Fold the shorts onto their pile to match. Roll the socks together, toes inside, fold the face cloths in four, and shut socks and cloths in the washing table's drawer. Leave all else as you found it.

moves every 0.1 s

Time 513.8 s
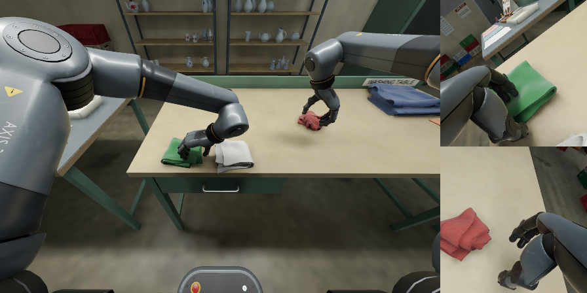C545 R597581377489596525588521457055t517511624i527582625m506582625r484582621e600520292 L480604345486598510598515491049t517486623i527421625m506420624r484420621e443518306 E500545

L500505500500500499500
hold
Li500499500
hold
Lt500497500i500503500m500502501r500503500
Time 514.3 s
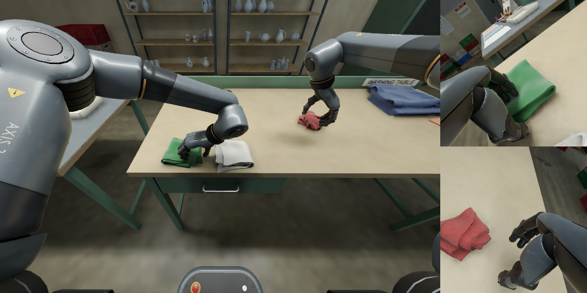C545 R597581377489596525588521457055t517511624i527582625m506582625r484582621e600520292 L480605345486598510598515491049t517486623i527420625m506420624r484420621e443519306 E500545

L498503500500500500500t500495500i500505500m500504500r500505500
L497503500500500501500m500505500
L497503500500500501500t500496500i500505500m500505500r500505500
L497503500500500501500t500496500i500505500m500504500r500505500
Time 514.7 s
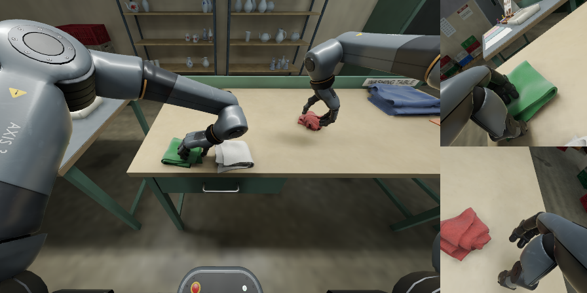C545 R597581377489596525588521457055t517511624i527582625m506582625r484582621e600520292 L479605345484598510598517491039t517481623i526426625m506425624r485425621e443519306 E500545

L497503500500500501500i500505500m500504500r500505500
L497503500500500502500t500497500i500505500m500504501r500505500
L497503500500500502500t500496500i500505500m500504501r500505500
L497503500500500502500i500505500m500504501r500505500
